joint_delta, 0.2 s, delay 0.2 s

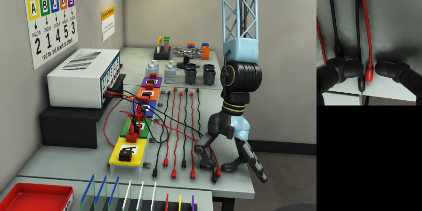R joints -22 53 33 125 -98 24 -60, 400 428 10, 9 14 -99, -94 -31 -13, 15, tips 0 -20 158, 30 125 157, 0 18 160, -30 125 157. Torso joints 579. Base. Camera 214 1235 550, 39 -83 -39, -90 -44 2

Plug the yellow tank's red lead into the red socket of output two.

R503506510518457514547501t500500499i500500500m500500500r500500500 T501 B500500500
